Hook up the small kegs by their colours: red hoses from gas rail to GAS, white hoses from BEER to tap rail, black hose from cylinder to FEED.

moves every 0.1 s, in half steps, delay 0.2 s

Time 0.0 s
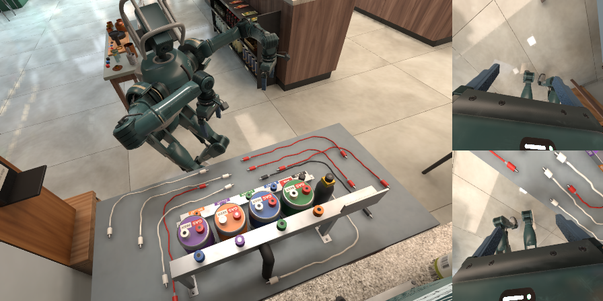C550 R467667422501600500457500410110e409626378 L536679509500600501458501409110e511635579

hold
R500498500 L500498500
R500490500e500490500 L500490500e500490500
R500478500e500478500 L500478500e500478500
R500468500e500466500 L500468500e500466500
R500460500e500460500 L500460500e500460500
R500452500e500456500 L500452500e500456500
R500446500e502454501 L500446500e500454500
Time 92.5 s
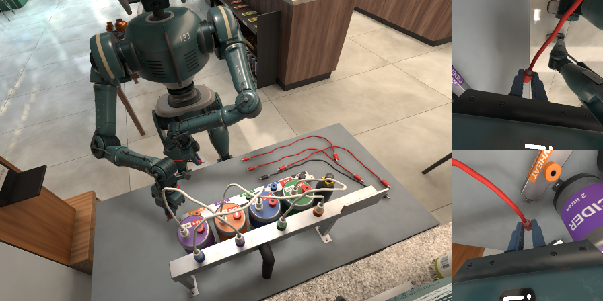C550 R427693339485597478581499441016e371651389 L447706404516599502486500599016e510632412

R526456517522558477500e526498498 L523486455491470537500
R528458511519558474500e511486487 L524484451487468536500
R533456502515558471500e494476479 L525484447484466537500
R535456494511560470500e482472476 L526484445482466536500
R537456489510558469500e486482485 L526484443480468536500
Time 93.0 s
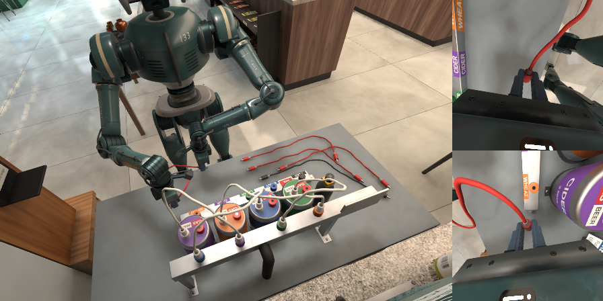C550 R433683343500600499544499410016e376650388 L453703394487599494461500592016e527632420

R539460483506558468500e496498499 L529484442478468535500
R541462477504558468500 L529482442477466533500
R541464471499558468500 L529484442476466530500
R539466464495558469500 L529486442474468530500
R537468461491560468500 L531486443471468526500
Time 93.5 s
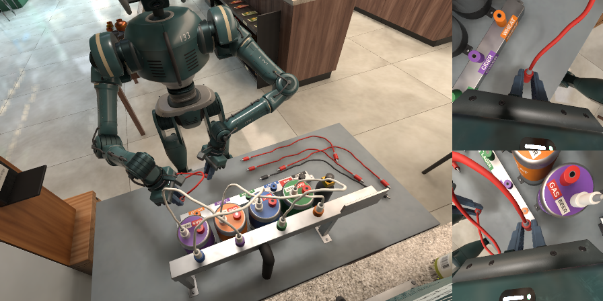C550 R444671338532595496487500401016e375648386 L461698377462586465433500574016e543635437

R536470459489558469500 L530486444469468524500
R533472454484558472500 L530488444470468522500
R532474451481558473500 L532490445471470520500
R533480448481556475500 L534492446471472518500
R532486445479552479500 L533498448474474515500
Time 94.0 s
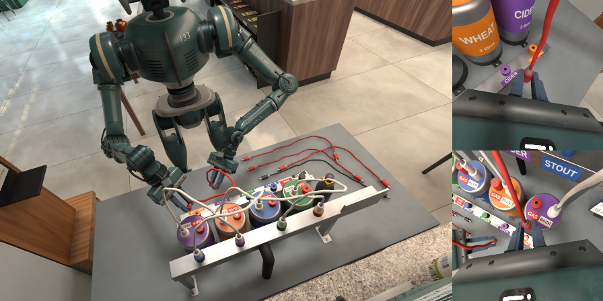C550 R454663326546581463438499422016e380654392 L469695362459563434415500552016e543645450

R528500452483540486500 L528512456482480509500e470540522
R522512465488526492500 L521522467491486503500e474526509
R510512480493512496500 L512516483
L504506495498498499500
hold
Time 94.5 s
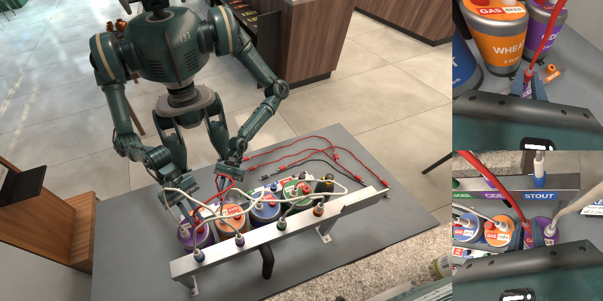C550 R460663315540570440417500444016e388656395 L475698352467550420408500538016e537653455

hold
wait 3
L499498497
hold
hold
hold
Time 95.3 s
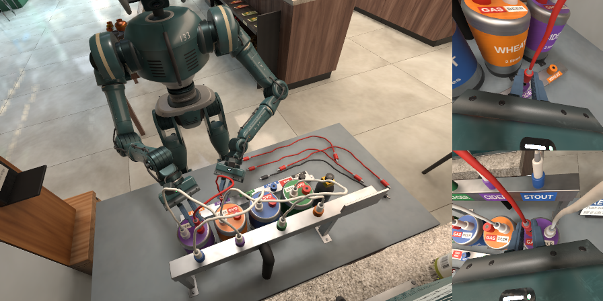C550 R460663315540570440417500444016e388656395 L475697352467550420408500538016e537654455

R500504500 L499506502
R500508500501502498500 L499510502497500501500
R500512500 L499510502
R500510500 L499510502
R500508500498500499500 L497510501
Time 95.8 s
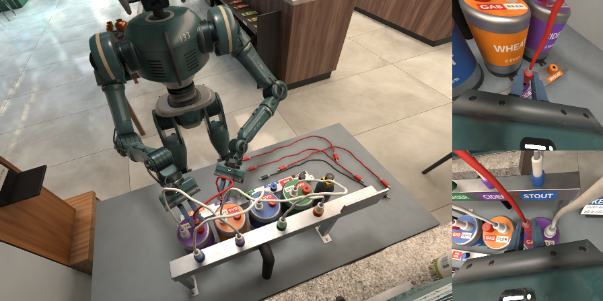C550 R459665315540569440416500445016e388657396 L475699352467549419408500538016e536655456

R500510500 L498510499
R500510500 L501510498
R500512500 L502512501
R500514500 L502512501
R500516500502500501500 L500512500
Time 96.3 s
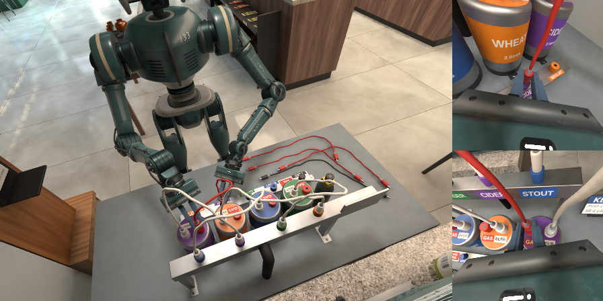C550 R459667315540569439416500445016e387658397 L475702352467549419408500538016e535656456

R500522500503500503500 L502520501503500499500
R498530499505500504500 L503528503507498498500
R498536499507500504500 L505536504509498499500
R496542499509500505500 L505538506509498497500
R496550499510502507500 L506546506512498495500
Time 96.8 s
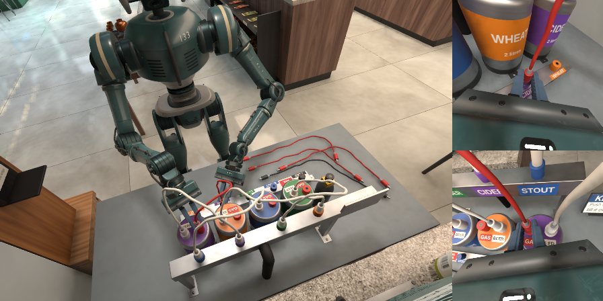C550 R459669315540569440417500445016e387658397 L475703352467549419407500538016e534657456

R496558499512502508500 L508554507514498496500
R496558499 L510556509
R494558498512500508500 L510552509514498496500
hold
L508552509
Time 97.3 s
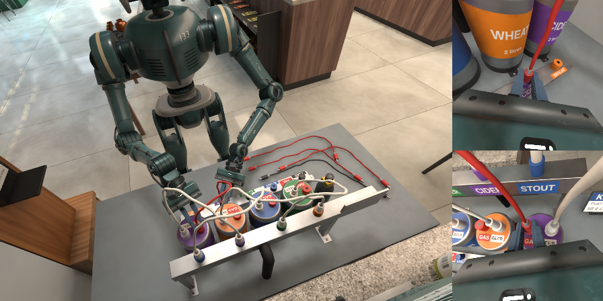C550 R459670315540569439416500445016e387658398 L475705352467548419407500538016e533657456

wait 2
R496542499511500505500 L506538506511500497500
R498526499507500504500 L503524503507500498500
R500510500504500501500 L501510503503500499500
R500496500500500500500 L500498500500500500500
R502494501 L498496499
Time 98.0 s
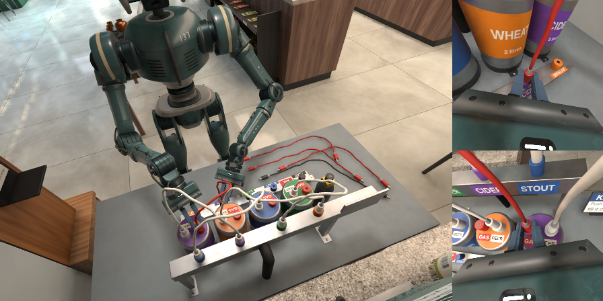C550 R459670315540569439417500445016e387659398 L475705352467548419407500538016e533658457

hold
L498494499
hold
R500494500499500497514 L498494499497502501514
hold
R499498502500500500500
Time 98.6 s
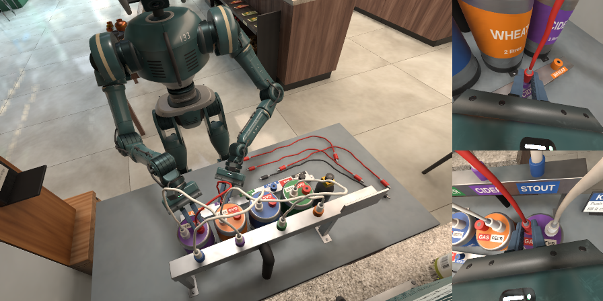C550 R459670315540569440416500445016e387659398 L475705352467549419407500538016e533657457

R500504500
hold
hold
hold
hold
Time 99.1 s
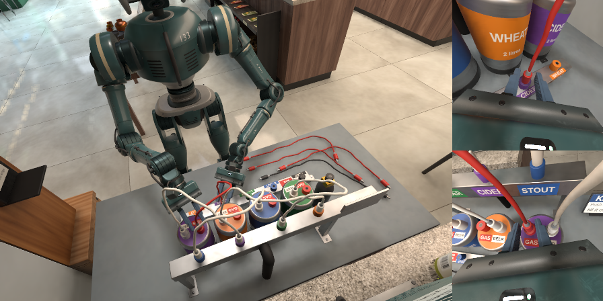C550 R460669315540569439416500445030e387659398 L475704352466548419408500539030e533657457

hold
R500504500 L502504501
hold
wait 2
R488480517 L509488524
R475466538502500501500 L519474548503500499500
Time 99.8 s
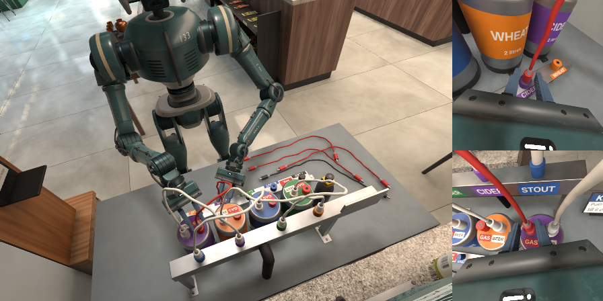C550 R460670315540569439416500445030e387659398 L475704352466548419408500539030e533657457

R464480568508496507500 L522468563519502491500
R458508587517488514500 L519472567536506484500
R459532598527476521500 L515484559545520476500
R460542601533466527500 L512496550546534475500
R464544596534464532500 L513498540539546475500
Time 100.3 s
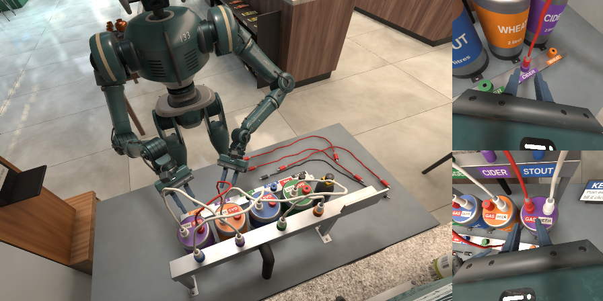C550 R451668334539578451422500438030e379662402 L480698367468567433410501544030e547644457

R467540586530464532500 L512498535534552477500
R469538580526466531500 L513498531529556475500
R470534576524466531504 L514496529525558472500
R471534573522468530500 L519498527522558471500
R473530567518470529503e481486481 L519498525518558470504
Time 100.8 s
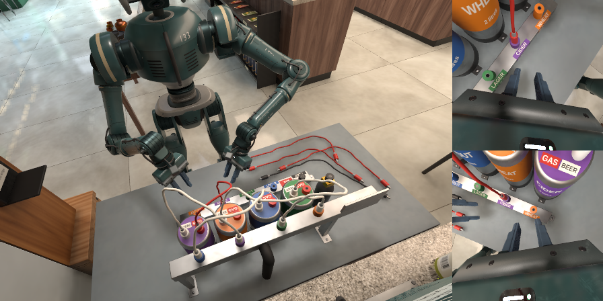C550 R442678356524595483445499417034e373661402 L483697376465590473440501580030e552625443

R471530564516472530500e472476470 L523498526514558469500
R471528560514472529500e473470464 L526496525511558466506
R474526557512472529500e484470466 L526496523506556466500
R476524555510474528505e489470467 L529496522503556465500
R478520550506476527500e498474472 L530494518501556465500
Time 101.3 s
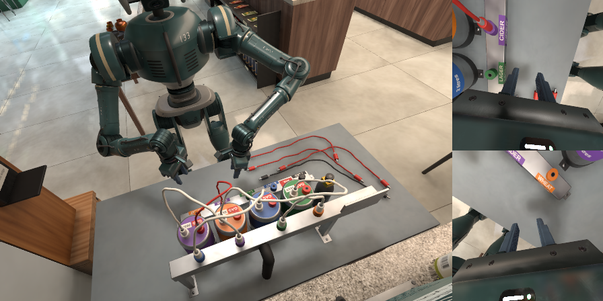C550 R435686373500600500468500405037e368656395 L489696383486599498488500599036e549618433

R479520548506476527500e505480477 L531494516497558463505
R479520546506476527500e511482478 L529494515492558466500
R481518542505478525504e514478475 L529494513489556467500
R481516540503478524500e515472471 L530494511487556469500
R482516536501480523500e522470469 L529492509482556469504
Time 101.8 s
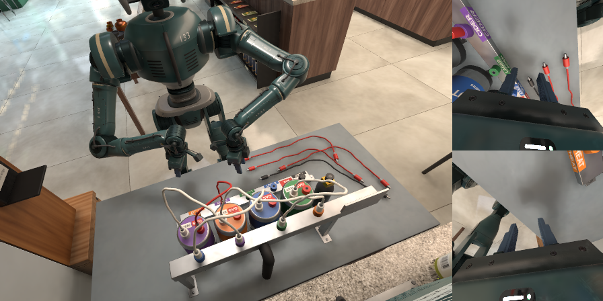C550 R430691385476597502490500401046e370650388 L497695387516598493539500592041e547612428

R485514533501480523500e528472471 L527492508481556475500
R485514533501480523500e535474475 L527492508480558477500
R486512531499480523500e538474478 L524492510480560483500
R487512529497480522500e544474480 L520492510483562488503
R487510527498478520500e545478485 L519492512489564495500e545488571
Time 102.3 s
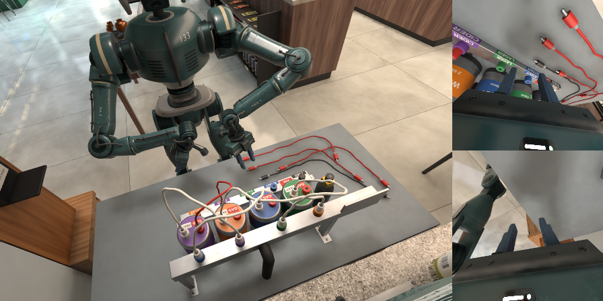C550 R426695394455589496508500400046e377642381 L504692390526589464581500559045e552608433

R488510526498480520500e543484490 L517492512494566498500e551496591
R490510524497482516500e539488495 L519494514497564501500e547494597
R490510524496482513500e536492499 L520494517497558501500e536490593
R493508523497484510500e532494499 L522492517498546499500e527488580
R495508522498488506500e523496501 L522492515498532499500e518490562
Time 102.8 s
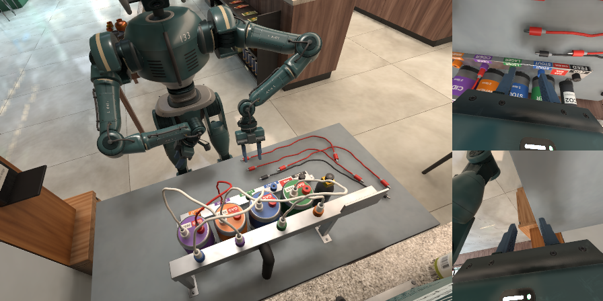C550 R423698401443581484526499403046e388638379 L509691393503587450600500506048e563605455

Re513498500 L514496509500516500500e510494537
R498502506500498500500
hold
L500500500
hold
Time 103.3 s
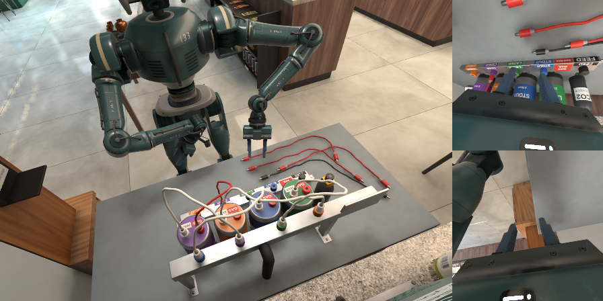C550 R422699404442579480532499405046e392638379 L512690395496586450600500491048e565604463

B501502500
B501506500
B502510500
B503514500
B504518500
B504522500
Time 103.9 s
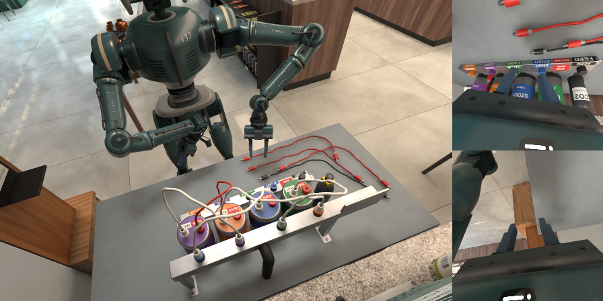C550 R425699405442579480532499405046e395638379 L515690396496587450600500491048e569604463

B504525500
B505528500
B506531500
B507533500
B507535500
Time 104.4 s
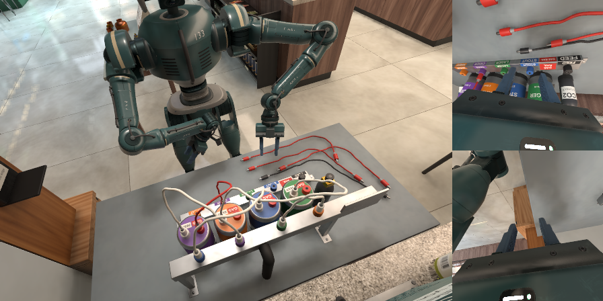C550 R438699406442579480532499405046e409638381 L528690397496587450600500491048e583604465

B507537501
B507539501
B507540500
B508539500
B508539500
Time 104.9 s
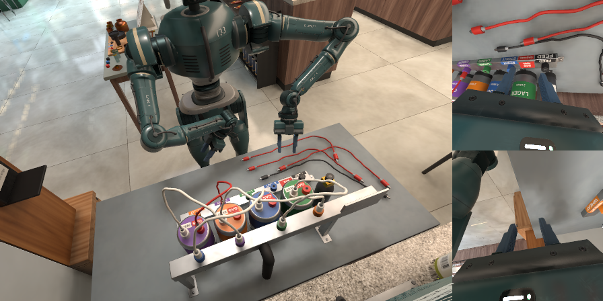C550 R458699408442579480532499405046e429638383 L548690400496587450600500491048e603604467

B508539500
B507537500
R500500500 B507536500
B506534500
B506533500
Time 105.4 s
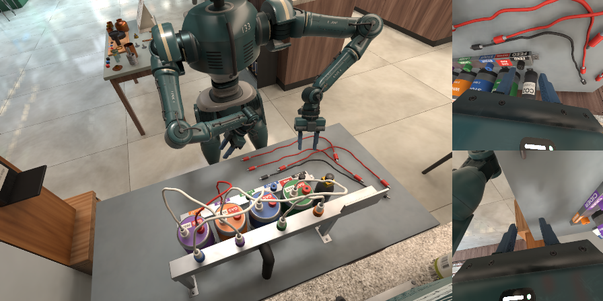C550 R478699411442579480532499405046e449638385 L569690402496587450600500491048e623604470

B506530500
B505526500
B504523500
B503519500
B503515500
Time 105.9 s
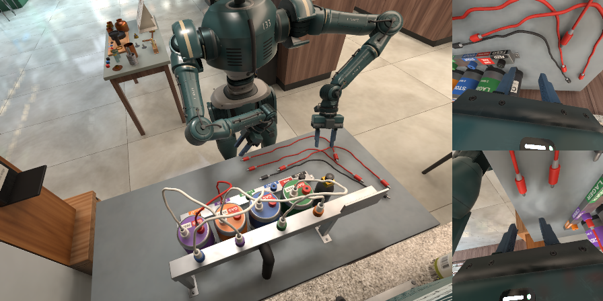C550 R494699412442579480532500405046e465638387 L585690404496587450600500491048e639604472

B503512500
B502508500
hold
hold
hold
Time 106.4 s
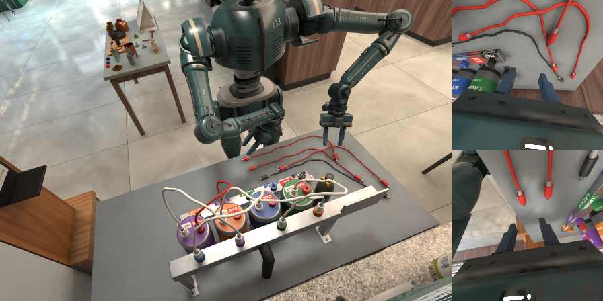C550 R501699413442579480532499405046e471638388 L592690405496587450600500491048e644604472

hold
hold
hold
hold
R500518500e509496499 L513524506
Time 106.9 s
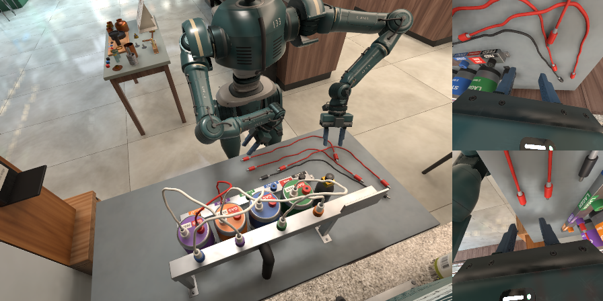C550 R501699413442579480532499405046e470638388 L591690405496587450600500491048e644604472

R499538502e517492499 L529550513
R499542502e521490498 L550570520e502526528
R502536501502500501500e521488498 L561576519e502530534
R500526500e520490498 L556568516
R500514500e513490498 L539550510
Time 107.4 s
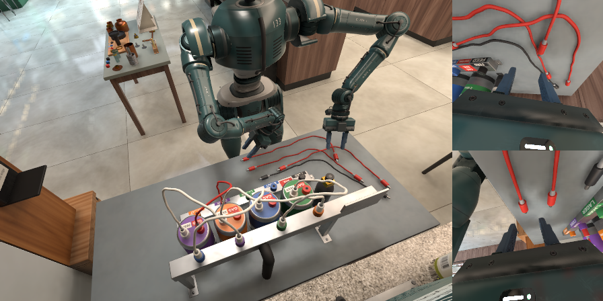C550 R501707413442579480532500405046e474636387 L600703408496587450600500491048e644609477

R500506500e507494498 L520526504
hold
hold
hold
hold
hold
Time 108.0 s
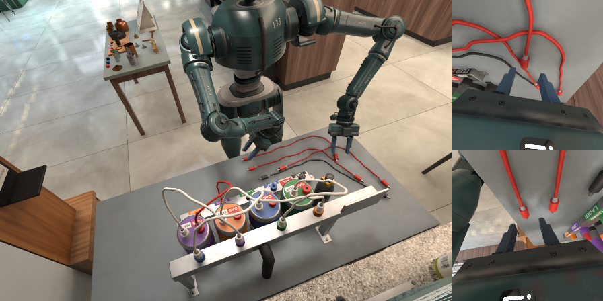C550 R501709413442579481532500405046e476634387 L606710409496587450600500491048e644611478

R497498501 L498498499
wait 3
L496504499504498501492
L492510500506494500481
L488516498509492499500
L487522500511492499487
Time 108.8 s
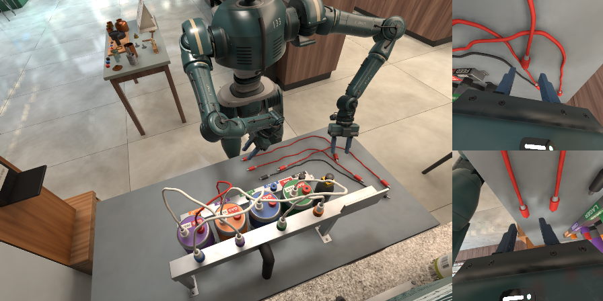C550 R501709414442579481532500405046e476634387 L605710409497588452600500493039e644611476

L492526500506494500500
R500502500500500500492 L497528501504496499500
R500506500 L508518500
R497514501500502500487 L516506501
R497524503501502498500 L521502500
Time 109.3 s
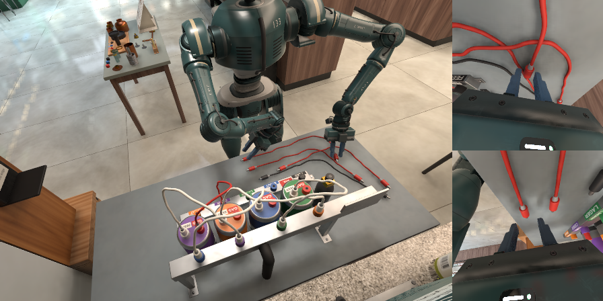C550 R501709413442579481532500405038e476635387 L603716409499590457600500498026e642615471

R497532503 L516502501
R497534501 L508506500
R500532500 L504512501
R500520500 L500510500
hold
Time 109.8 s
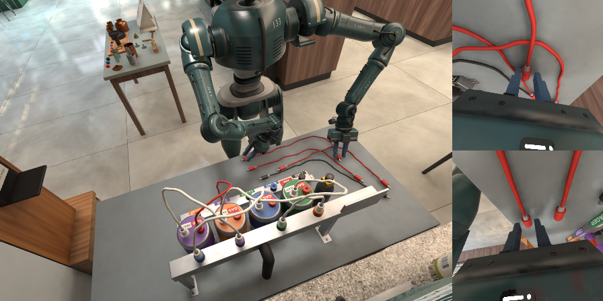C550 R500717414442579481531500405028e476638389 L607718409499590457600500498026e642615472

R500500500
R500500500500500500472 L500500500500500500474
hold
hold
hold
